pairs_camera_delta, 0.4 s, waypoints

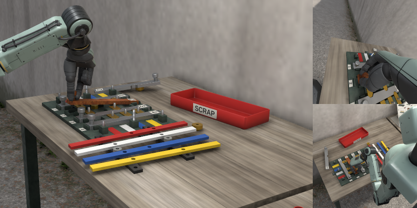R -254 -29 1554, -13 97 22, 9 -21 97, 6, tips 20 43 148, 32 69 150, 8 67 149, -14 50 68. Base. Camera 501, 1 -95 -30

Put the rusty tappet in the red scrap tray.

position x=-13 y=+0 z=-9 rotation rx=+0.6 ry=-0.2 rz=-0.1 grip=-6 thumb thumb_x=+1 thumb_y=+21 thumb_z=-8 index index_x=-3 index_y=-12 index_z=-4 middle middle_x=+0 middle_y=-8 middle_z=-5 ring ring_x=+0 ring_y=+0 ring_z=+0 | base forward=+0 left=+0 turn_left=+0.0
